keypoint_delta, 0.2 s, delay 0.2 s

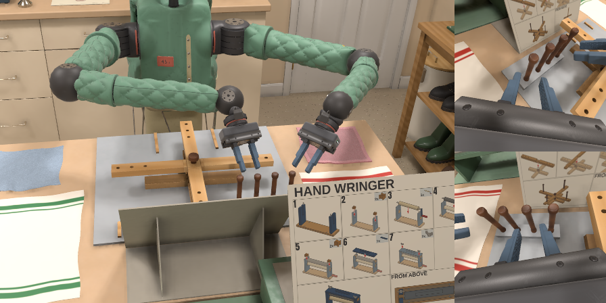R 91 927 1283, 30 62 -73, -92 0 -39, 34. L 243 927 1292, -51 62 -60, -76 0 65, 34. Base. Camera 1060, 2 56 83, 100 -3 0

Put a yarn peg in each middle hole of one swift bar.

R506511489500500499500500499 L492511491 B500500500
